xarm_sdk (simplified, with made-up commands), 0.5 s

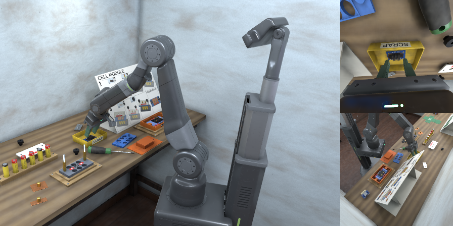R 551 -183 858, 39 -15 -91, 37 93 0, 38. Base. Camera 15 1059 1587, 12 -90 -41, -98 -17 8
arm.set_servo_cartesian([551.2, -182.7, 858.2, 179.9, 25.0, 158.4])
arm.set_gripper_position(292)
base.move(0.0, 0.0, 0.0)

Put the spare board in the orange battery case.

arm.set_servo_cartesian([509.0, -205.9, 921.3, 179.9, 25.0, 157.9])
base.move(-0.1, 0.0, 0.0)
